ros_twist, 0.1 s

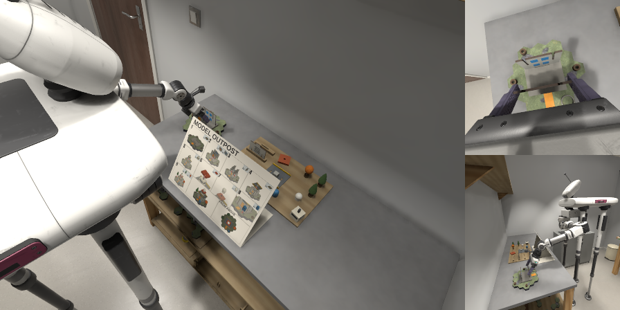R 716 356 93, 53 3 -85, 7 -100 1, 95. Base. Camera 105 -461 931, 49 46 -74, 74 -67 7

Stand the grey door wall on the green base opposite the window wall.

twist: {linear: {x: 0.010, y: -0.010, z: -0.064}, angular: {x: 0.09, y: -0.07, z: -0.01}}
gripper: {position: 0.091}
cmd_vel: {linear: {x: 0.000, y: 0.000}, angular: {z: 0.00}}
